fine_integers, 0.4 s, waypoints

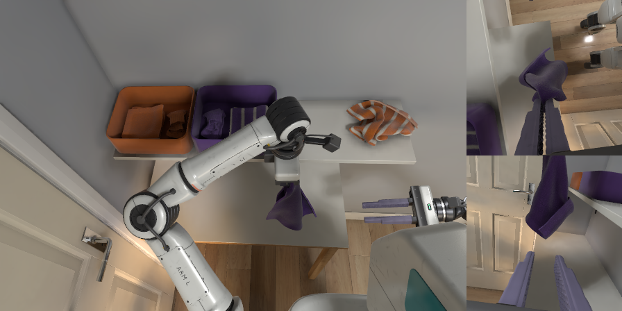R 404 -89 1031, 2 97 -25, 100 -2 1, 32. L 408 158 1226, 5 -3 -100, -100 -2 -5, 5. Base. Camera 61 202 1923, 51 11 -86, 6 -99 -8
40429,-8886,103082,-14095,-13884,-10944,3216,40846,15819,122591,-22314,21898,-940,485,0,0,0

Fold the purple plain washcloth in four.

40269,-6391,103582,-15477,-14303,-11296,3216,40035,15968,122591,-24099,20047,-751,597,9,1,-1
